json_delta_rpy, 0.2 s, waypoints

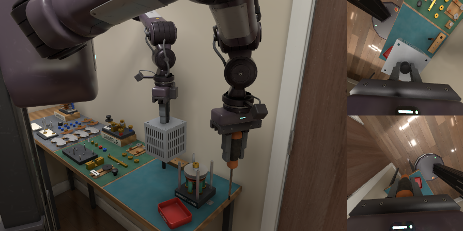R 430 -250 334, 0 0 -100, -100 -1 0, 29. L 353 69 324, 0 0 -100, 60 80 0, 25. Base. Camera 116 -721 647, 30 88 -36, 94 -33 -1

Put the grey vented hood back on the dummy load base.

{"right": {"position": {"x": 0.8, "y": 0.2, "z": 0.4}, "grip": 0.00}, "left": {"position": {"x": 44.1, "y": -18.7, "z": 8.4}, "rotation": {"roll": -0.1, "pitch": -0.3, "yaw": 0.0}, "grip": 0.00}}
